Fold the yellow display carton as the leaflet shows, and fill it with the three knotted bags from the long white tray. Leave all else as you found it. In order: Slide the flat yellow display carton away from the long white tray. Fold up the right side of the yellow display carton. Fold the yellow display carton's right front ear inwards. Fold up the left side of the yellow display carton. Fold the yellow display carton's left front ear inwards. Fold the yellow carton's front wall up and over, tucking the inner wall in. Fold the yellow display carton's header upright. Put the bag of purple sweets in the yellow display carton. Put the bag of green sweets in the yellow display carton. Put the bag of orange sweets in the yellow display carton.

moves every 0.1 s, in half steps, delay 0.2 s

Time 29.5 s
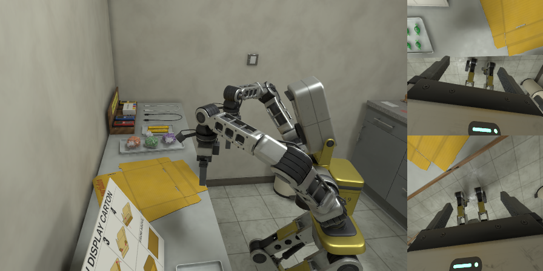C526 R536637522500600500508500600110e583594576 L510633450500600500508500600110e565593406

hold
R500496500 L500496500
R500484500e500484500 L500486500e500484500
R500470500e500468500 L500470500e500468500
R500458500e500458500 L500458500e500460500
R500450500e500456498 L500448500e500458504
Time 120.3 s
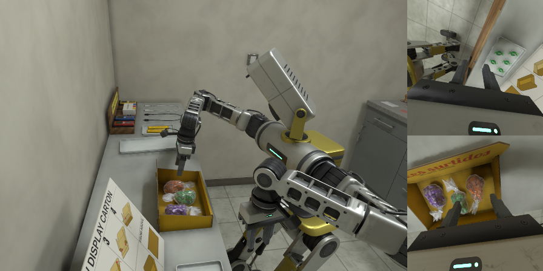C526 R487651488482598497483500599067e506602562 L546640383501600500406501465036e606596345

R594442525e524470516
R584458523
R546480514
hold
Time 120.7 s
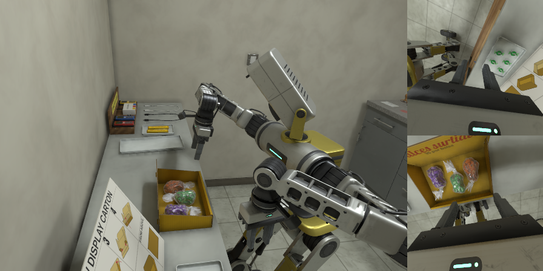C526 R504635493482598497483500599080e511595565 L546640383501600500406501465036e606596345

hold
hold
hold
hold
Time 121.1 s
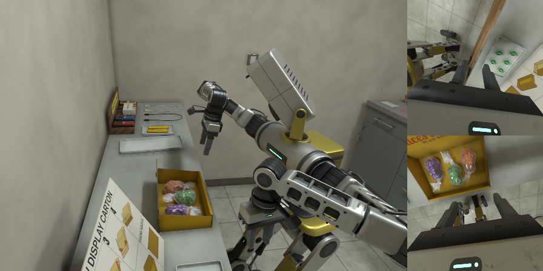C526 R510633495482598497483500599080e513594567 L546640383501600500406501465036e606596345

hold
hold
hold
hold
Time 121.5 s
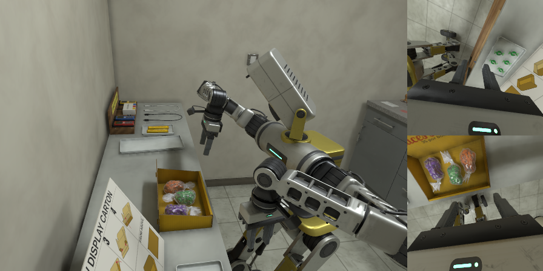C526 R510633495482598497483500599080e512594566 L546640383501600500406501465036e606596345

hold
hold
hold
hold
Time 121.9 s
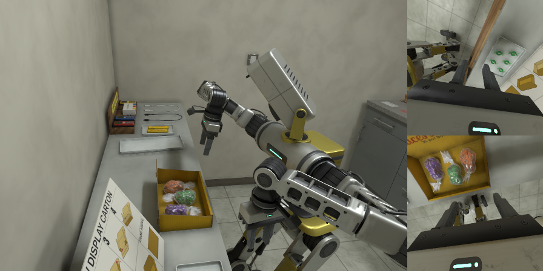C526 R510633495482598497483500599080e512594566 L546640383501600500406501465036e606596345

done
